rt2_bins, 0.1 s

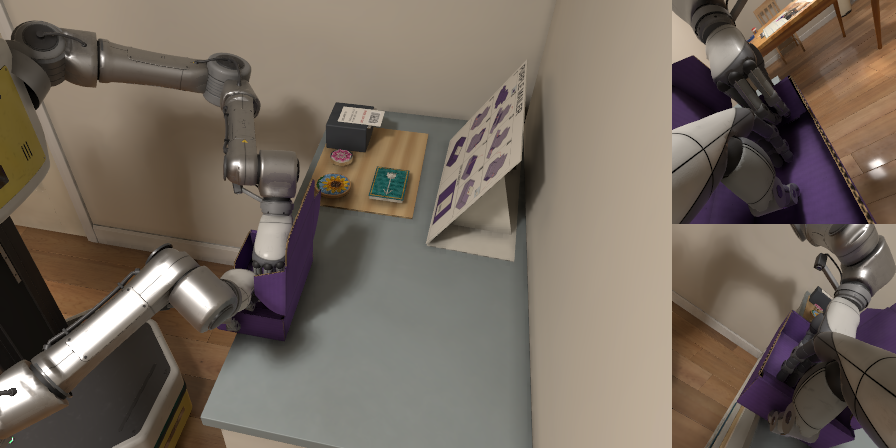R 598 -81 839, 0 9 -100, 1 100 9, 38, tips 15 26 133, 25 79 134, 7 82 134, -10 43 68. L 621 29 818, 1 1 -100, -13 99 0, 29, tips 15 -28 134, 25 -72 135, 7 -74 135, -11 -44 69. Base. Camera 930 -694 1689, -17 72 -68, 98 22 -1

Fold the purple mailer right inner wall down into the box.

0 128 128 125 121 128 128 171 128 130 128 128 128 129 128 127 128 128 128 128 128 128 128 128 128 128 188 128 127 128 128 129 128 128 128 128 128 128 128 128 128 128
